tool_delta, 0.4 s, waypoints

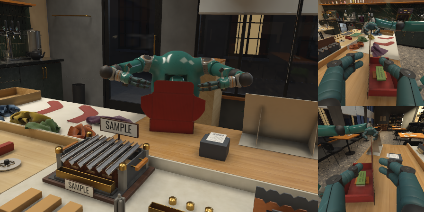R -53 258 1386, 97 22 -10, -10 -2 -99, 36, tips 0 -27 145, 12 26 146, -12 26 146. L 234 256 1359, -97 21 9, 10 2 100, 36, tips 0 27 146, 12 -25 146, -12 -26 146. Base. Camera 530, 1 26 96, 100 -4 0

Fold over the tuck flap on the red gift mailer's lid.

R506503526501500502492t500505500i500496500m500496500 L507498529500501499492t500495500i500504500m500504500 B500500500
